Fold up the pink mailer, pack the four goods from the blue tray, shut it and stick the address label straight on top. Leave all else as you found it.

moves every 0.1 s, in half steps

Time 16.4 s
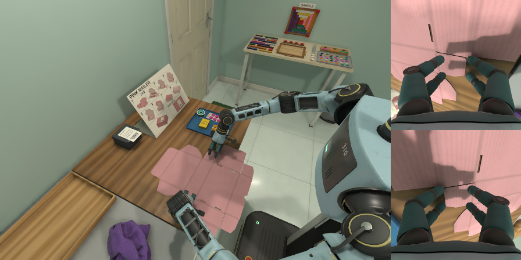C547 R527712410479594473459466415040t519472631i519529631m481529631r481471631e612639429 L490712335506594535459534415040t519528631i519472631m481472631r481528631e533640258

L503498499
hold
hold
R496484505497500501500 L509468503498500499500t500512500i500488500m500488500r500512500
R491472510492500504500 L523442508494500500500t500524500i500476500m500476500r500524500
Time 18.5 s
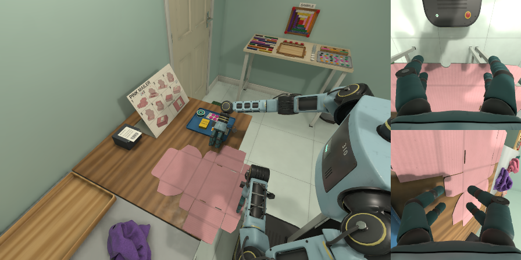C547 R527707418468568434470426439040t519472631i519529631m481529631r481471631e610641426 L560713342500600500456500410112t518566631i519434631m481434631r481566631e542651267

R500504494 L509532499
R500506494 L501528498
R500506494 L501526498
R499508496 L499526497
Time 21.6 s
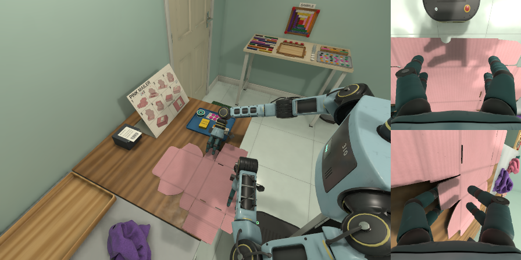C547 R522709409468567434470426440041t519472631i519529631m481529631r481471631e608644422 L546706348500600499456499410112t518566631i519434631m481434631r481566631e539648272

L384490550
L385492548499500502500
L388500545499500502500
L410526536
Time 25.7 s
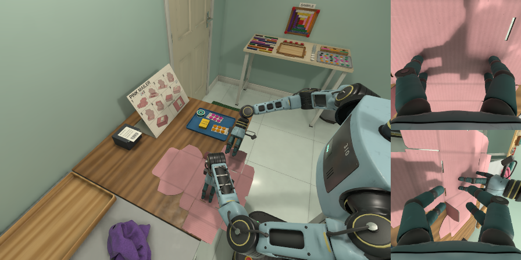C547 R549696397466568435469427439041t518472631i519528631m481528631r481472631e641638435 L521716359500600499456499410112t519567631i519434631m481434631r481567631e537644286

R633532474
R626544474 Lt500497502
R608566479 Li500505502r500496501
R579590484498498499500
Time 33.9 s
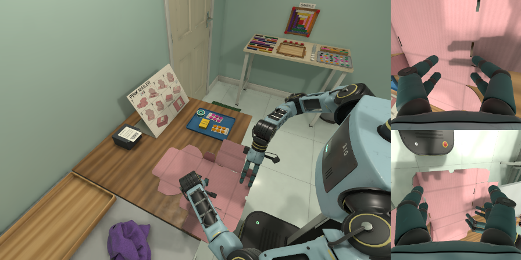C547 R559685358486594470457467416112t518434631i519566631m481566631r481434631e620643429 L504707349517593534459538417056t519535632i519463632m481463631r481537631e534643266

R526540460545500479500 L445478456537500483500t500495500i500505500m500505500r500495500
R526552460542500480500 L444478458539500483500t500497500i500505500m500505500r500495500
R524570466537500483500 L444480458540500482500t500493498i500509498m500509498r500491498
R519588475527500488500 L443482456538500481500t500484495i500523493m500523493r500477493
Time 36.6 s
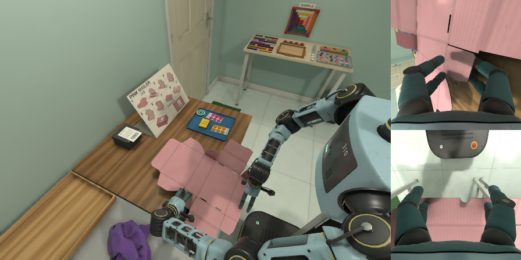C547 R565722351500600500455500410112t518434631i519566631m481566631r481434631e611654410 L489709341533567567470575440040t519528631i519472631m481472631r481528631e534643272

hold
L504498501
hold
hold
hold
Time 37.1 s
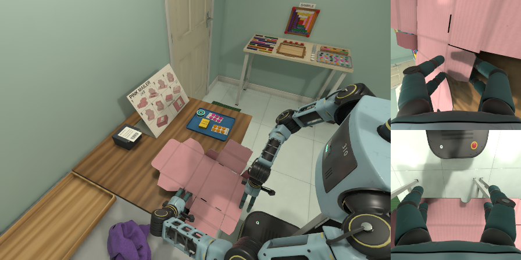C547 R565722351500600500455500410112t518434631i519566631m481566631r481434631e611654411 L489709341533567567470575440040t519528631i519472631m481472631r481528631e534643272

R502484501m500499500
R502466501
R502444501
R497434503
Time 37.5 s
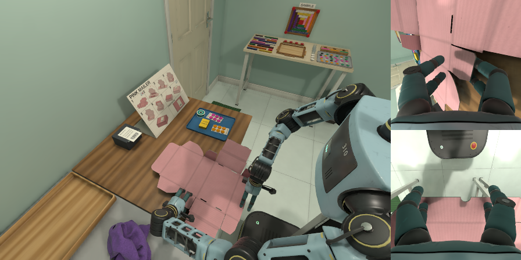C547 R565718351500600500455500410112t518434631i519566631m481565631r481434631e610653412 L489709341533567567470575440040t519529631i519472631m481472631r481528631e534643272

R477432513m500501500
R450438530
R424454546503500499500
R405474557
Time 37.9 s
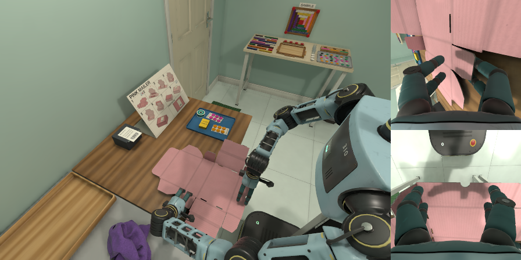C547 R559708355500600501455501410112t518434631i519566631m481566631r481434631e607650414 L489709341533567567470575440041t519529631i519472631m481472631r481528631e534643272

R395486562503500499500
R393492563
R393494563
R396500560502500501500
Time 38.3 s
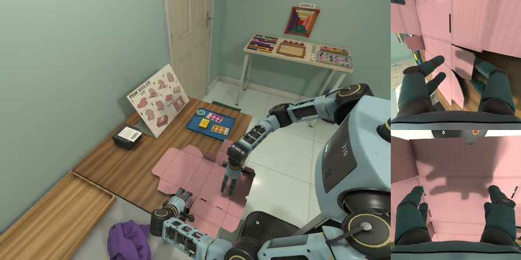C547 R541706365502600501456502410112t518434631i519566631m481566631r481434631e599645413 L489709341533567567470575440041t519529631i519472631m481472631r481528631e534643272

R416526550
R441550537
R470556522
R489548509 Lt500499500
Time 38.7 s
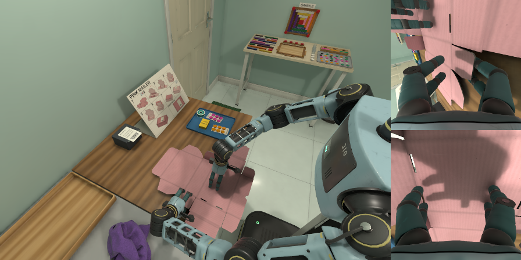C547 R529712372502600502456503410112t518434631i519566631m481566631r481434631e593644408 L489709341533567567470575440041t519529631i519472631m481472631r481528631e534643272

R499536504 L504496499
R504530501
R504522501
hold
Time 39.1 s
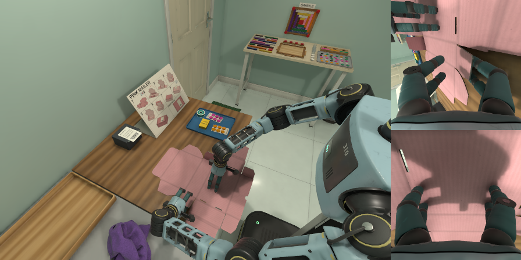C547 R528715372500600501456501410112t518434631i519567631m481567631r481434631e594644407 L489709341533567567470575440040t519528631i519472631m481472631r481529631e534643272

hold
Rt500500501i500498501m500498501
hold
Ri500498501m500498501
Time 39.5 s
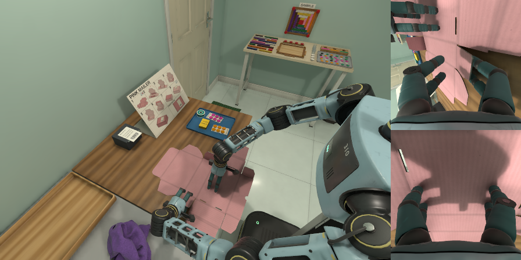C547 R528715372500600501456500410112t519433631i519567631m481567631r481433631e594645407 L489709341533567567470575440040t519528631i519472631m481472631r481529631e534643272

L502486507e496496486
Rt500501500i500498501r500502500e492498493 L511464516
Rm500498500 L519446532
Rt500502500m500497501r500502501 L527442545
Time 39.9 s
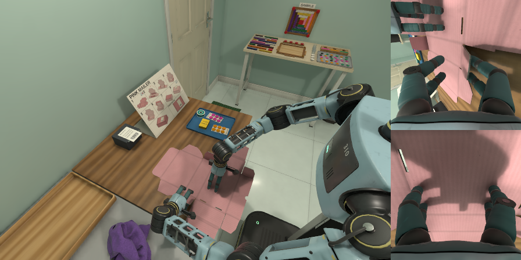C547 R528715372500600500456501410112t519433631i519567631m481567631r481433630e594644408 L490705343533567567470574440041t519529631i519472631m481472631r481529631e533643268

L533454559
Rt500502501i500497501 L536472569r500499500
L537494573
Rr500503501 L536516571
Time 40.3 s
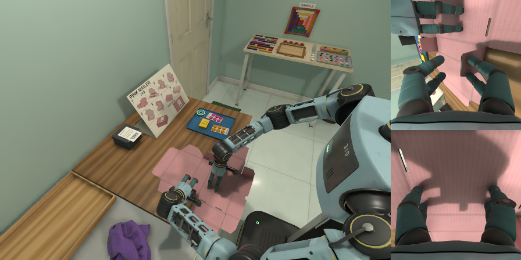C547 R528715372500600500456500410112t519433631i519567631m481567631r481433631e593644408 L496699353533567566470574440040t519528631i519472631m481472631r481529631e534643269

L532538563500500500500
L525556551t499499499
Ri500497502 L518556535
Rt500502501m500496502 L510538520t500501500
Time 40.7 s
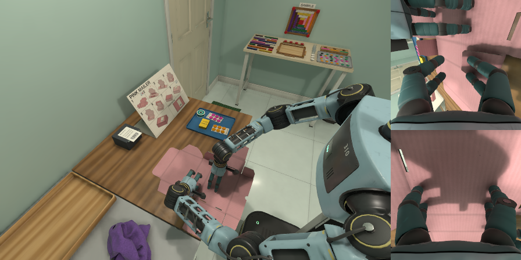C547 R528715372500600501456501410112t519433631i519567631m481567631r481433631e593644408 L500706362533567567470574440039t518527630i519472631m481472631r481528631e536645278

Ri500496502r500503502
Rt500502501
L492484485
L480454460
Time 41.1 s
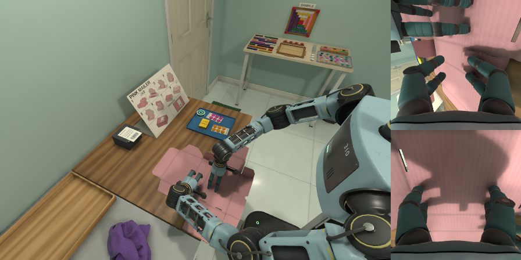C547 R528715372500600501456501410112t519434631i519567631m481567631r481433631e593644408 L501708363533567566470574440040t518528631i519472631m481472631r481527631e536645279

Rt500503501i500496502 L468426432r500501500
Rr500504501 L462410418
Ri500495502m500495502 L480422407e490480402
L516448402e510488387
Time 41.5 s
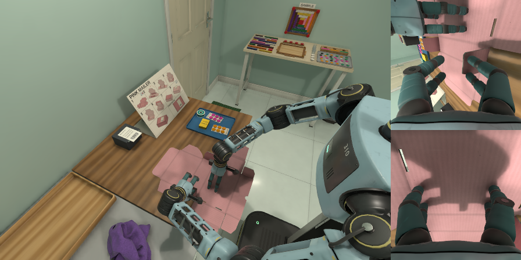C547 R528715372500600501456501410112t519434631i519567631m481567631r481434631e593644408 L496696351532567567470574440040t518528631i519472631m481472631r481528631e534643265

R504518501505502497500 L552482399e531496375
L580504400
L593518404
Rt500502500 L599524406
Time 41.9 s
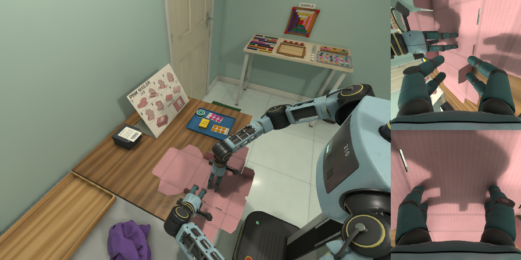C547 R528715372500600501456501410112t519434631i519567631m481567631r481434631e593644408 L506694335532567567470574440041t518528631i519472631m481472631r481528631e541643245

L600528407
Ri500494502m500494502 L600528407
Rt500502501 L597534410
Rr500504501 L592546413
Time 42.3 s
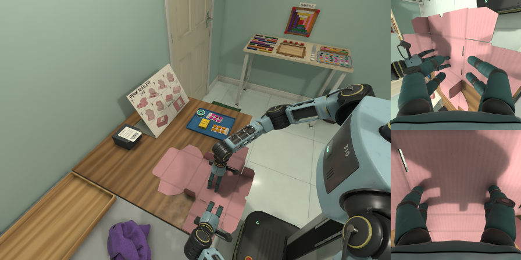C547 R528715372500600501456500410112t519434631i519567631m481566631r481434631e593644408 L522699320532567567470574440041t518528631i519472631m481472631r481528631e551638227

R504518501 L578566425
L558590446
L542590480e520528509
L537566521
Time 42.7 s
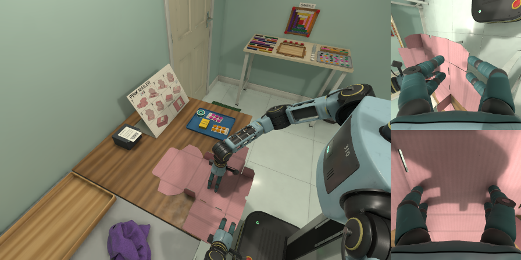C547 R528715372500600501456500410112t519434631i519566631m481566631r481434631e593644408 L533711310533567567470575441041t518528631i519472631m481472631r481528631e557637222

L532520542
Rt500503502 L524474542
Ri500494502 L518444535
Rr500505502 L515430532
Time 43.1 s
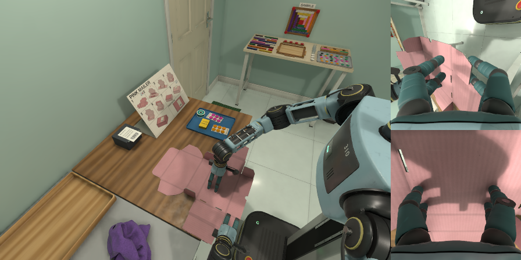C547 R528715372500600501456501410112t519433631i519566631m481566631r481434631e593644408 L538711316533567566470574440041t518529631i519472631m481472631r481529631e557638223

L519430538
L523438550t500499500
Rt500504501r500504502 L529452560r500499500
L534472570
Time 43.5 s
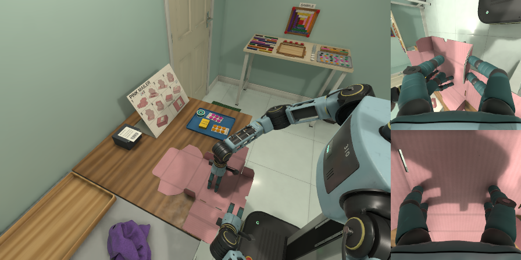C547 R528715372500600501456501410112t519434631i519566631m481566631r481434631e593644408 L541701323533567566470574440041t518529631i519472631m481472631r481529631e555636223

Rm500494503 L535494573r500498500
L536516571
L532538563
L527556553t500499500
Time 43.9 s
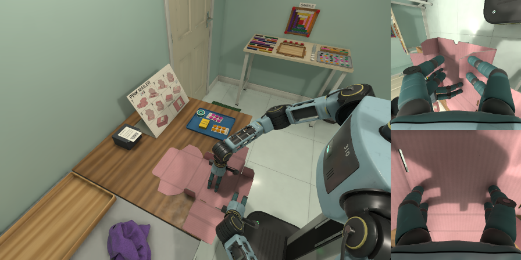C547 R528715372500600501456501410112t519434631i519566631m481566631r481435631e593644408 L547702334533567566470574440041t518528631i519472631m481472631r481529631e555643230

Rr500503501 L519554538
Rm500494502 L512536521r500499499
L506518508
Rt500503501 Lt500501500
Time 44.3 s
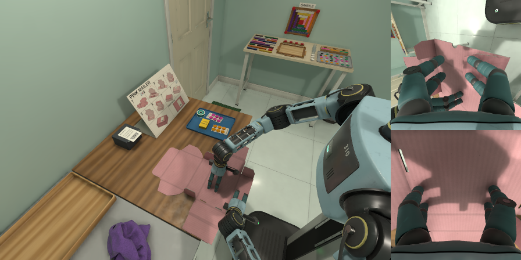C547 R528715372500600501456501410112t519434631i519566631m481566631r481434631e593644408 L549708339533567567470574440040t518528631i519472631m481472631r481527631e556648234

Lr500501500
hold
Rm500493502
Rr500502501
Ri500493503 L497502501r500502501
L495502503
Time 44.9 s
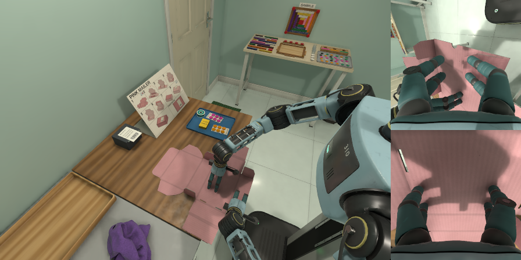C547 R528715372500600501456501410112t519434631i519566631m481566631r481434631e593644408 L549709339533567567470574440040t518528631i519472631m481472631r481527631e556648234

hold
Lt501502501
Lr500503501
hold
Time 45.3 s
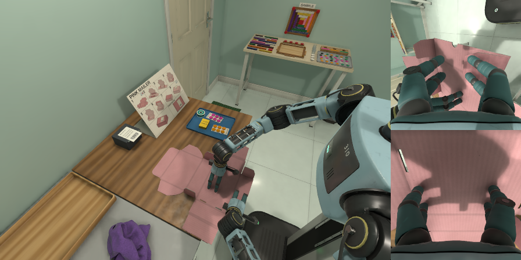C547 R528715372500600501456501410112t519434631i519566631m481566631r481434631e593644408 L549709339533567567470574440040t519528632i519472631m481472631r481527631e556648235

Lr500504501
hold
L504496495492496510500t499501500
Rm500494503 L510488489485490520500
L516480484477486530500t499501499r500504500
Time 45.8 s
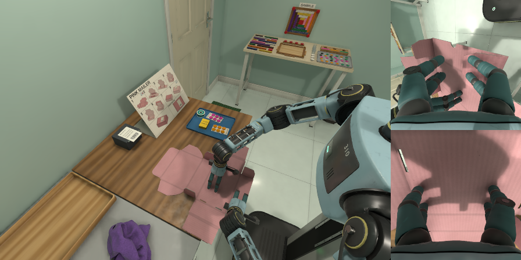C547 R528715372500600501456501410112t519434631i519566631m481566631r481434631e593644408 L549708338529571565468571437041t519529632i519472631m481472631r481529632e556647233

L518478483475484536500t500500499
L522482484477484539500r500499500
L523488487478484541500t500499500r500498500
L526498492482484542500
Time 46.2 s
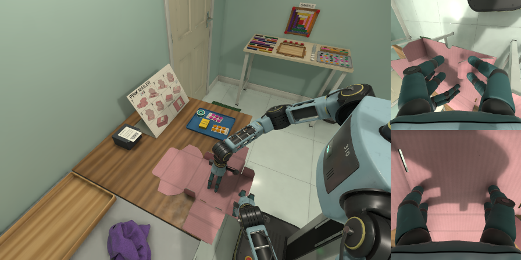C547 R528715372500600501456500410112t519434631i519566631m481566631r481434631e593644408 L552706335507583556461554425041t518529631i519472631m481472631r481530632e559647230

Rm500494502r500502500 L529506495483486545500
L534516499485488546500
L535522501487488546500r500499499
L539526502487488546500
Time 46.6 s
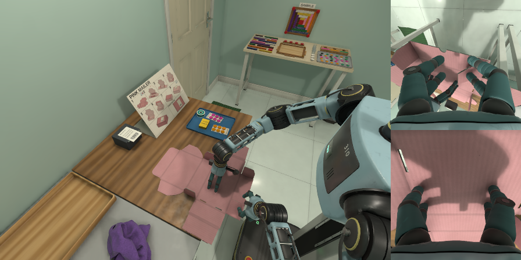C547 R528715372500600501456500410112t519434631i519566631m481566631r481434631e593644408 L557707334482586548455536418040t518528631i519472631m481472631r481529631e569652232

Rr500502501 L540528501486490548500
L542530501486490548500r500499500
L540532501486490548500
L539536502487490546500
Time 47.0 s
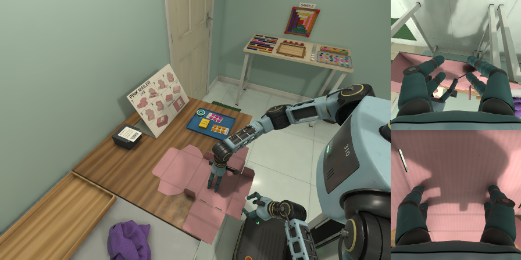C547 R528715372500600501456500410112t519434631i519566631m481566631r481434631e593644408 L562712334457581540453517413040t518528631i519472631m481472631r481528631e581658237

L537544504489490547500
L523564506494492544500
Rr500502501 L507586511500496538500
L482574517502498526500r500501500
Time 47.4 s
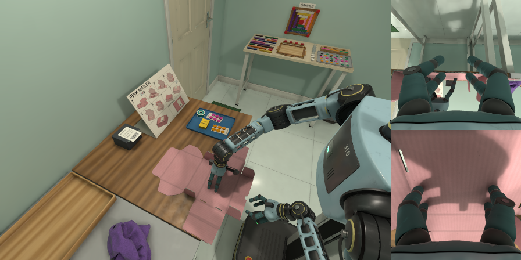C547 R528715372500600501456500410112t518434631i519566631m481566631r481434631e593644408 L566721335436569534455502411040t518528631i519472631m481472631r481528631e590661244

Ri500493502m500493502 L458544524
L457500522499500502500
L472466514497502495500
Rt501503501 L485446506496502492500
